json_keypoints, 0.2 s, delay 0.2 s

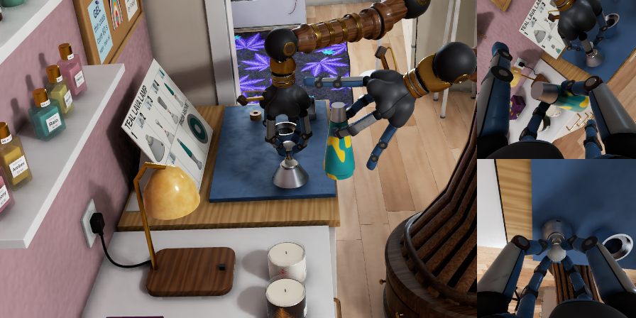R 636 117 125, 0 0 -100, -77 -64 0, 32, tips 0 -26 178, 26 0 178, 0 26 178, -26 0 178. L 551 337 287, 73 -38 -57, -46 -89 0, 37, tips 0 26 178, 123 0 175, 0 -30 178, -123 0 175. Base. Camera 887 1554 993, -7 -85 -53, -98 14 -10
{"right": {"points": [636.3, 117.1, 245.2, 656.4, 134.1, 125.2, 616.3, 100.9, 125.1], "thumb": [0.0, -25.5, 178.2], "index": [25.7, 0.0, 178.3], "middle": [0.4, 26.1, 178.4], "ring": [-26.1, 0.3, 178.0]}, "left": {"points": [463.2, 381.8, 355.4, 538.3, 311.5, 287.4, 564.2, 361.8, 287.5], "thumb": [0.0, 26.3, 177.9], "index": [122.8, 0.0, 174.8], "middle": [-0.1, -29.9, 178.1], "ring": [-122.8, 0.0, 174.8]}, "base": [0.0, 0.0, 0.000]}

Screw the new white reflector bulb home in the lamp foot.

{"right": {"points": [636.4, 117.1, 243.8, 656.7, 134.2, 123.8, 615.2, 100.0, 123.9], "thumb": [0.0, -26.9, 178.3], "index": [27.2, -0.1, 178.5], "middle": [0.5, 27.4, 178.6], "ring": [-27.3, 0.2, 178.1]}, "left": {"points": [463.4, 381.7, 356.2, 541.9, 318.0, 288.2, 561.1, 355.3, 288.3], "thumb": [-1.0, 3.3, 165.0], "index": [128.9, 0.0, 170.2], "middle": [1.6, 4.1, 157.1], "ring": [-128.9, 0.0, 170.2]}, "base": [0.0, 0.0, 0.001]}
